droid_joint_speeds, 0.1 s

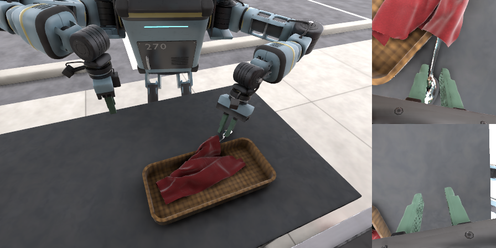R joints 142 44 -107 114 -77 82 143, 464 -194 141, 0 -1 -100, -97 -25 0, 35. L joints 118 53 -97 114 77 -61 19, 525 188 51, 27 -27 -92, -71 -70 0, 19. Torso joints 350. Base. Camera 960 -2 552, -69 8 -72, 9 100 2

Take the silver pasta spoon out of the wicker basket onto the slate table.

[0.00, 0.00, 0.00, 0.00, 0.00, 0.00, 0.00, 0.68, -0.15, -0.10, -0.03, -0.08, -0.26, 0.14, 0.17, 0.83, 0.001, 0.000, 0.000, 0.00]
